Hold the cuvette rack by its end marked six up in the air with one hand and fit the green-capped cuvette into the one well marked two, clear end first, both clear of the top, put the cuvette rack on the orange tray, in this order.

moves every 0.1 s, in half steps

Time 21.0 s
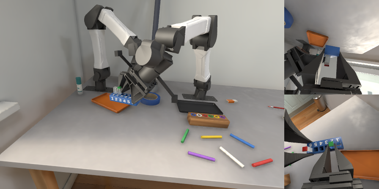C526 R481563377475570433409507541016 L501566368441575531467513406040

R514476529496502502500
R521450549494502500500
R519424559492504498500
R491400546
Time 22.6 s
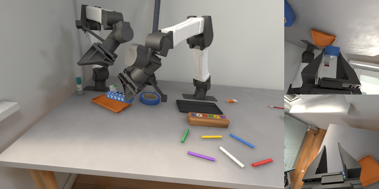C526 R441536376453567442455539581038 L493570381443573537460515410040

R401456508467548476500 L429544580502512506500
R423462508473536480500 L434548574502510508500
R448470503477526485500 L436552566502508508500
R474480499 L445552551502506506500
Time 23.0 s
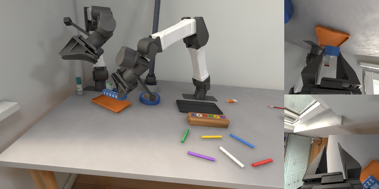C526 R427532379445564446477551583038 L485575394445572542453515413040

L456548534
R500488494490502491500
L478520503500498506500
hold
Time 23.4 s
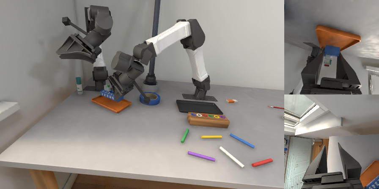C526 R426531379444563446480552583038 L481580398445571544451516414040

hold
L495504490494498506500
L497498482490498507500
L497506478485498509500
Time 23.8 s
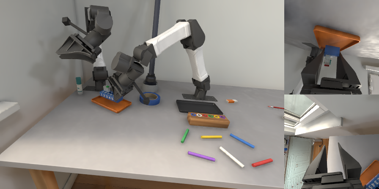C526 R426531379444563446480552583038 L481581398444571543452514414040

L495514478485498511500
L495530482487500509500
L495542484492500508500
L493538484
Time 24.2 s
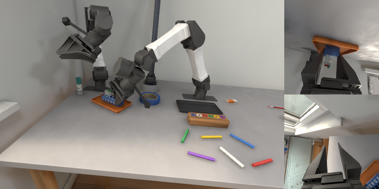C526 R426531379444563446480552583038 L482586397444572541452512413040

L497536486
hold
hold
hold
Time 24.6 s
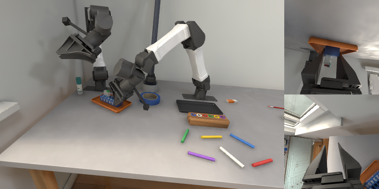C526 R426531379444563446480552583038 L481587397442570541451510413040

L507528490496498496513
hold
hold
L504524492
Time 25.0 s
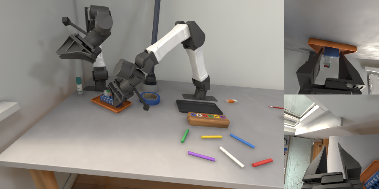C526 R426531379444563446480553583038 L481588396442571540452509413053

L504500494500500500500
L504460494502502506500
L511420491502504508500
L525382485
L535354476499502510507
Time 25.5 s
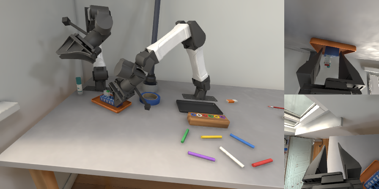C526 R426531379444563446480553583038 L483583395442571541452511413053

L544344468
L550366471500502508513
L549404483
L542444496
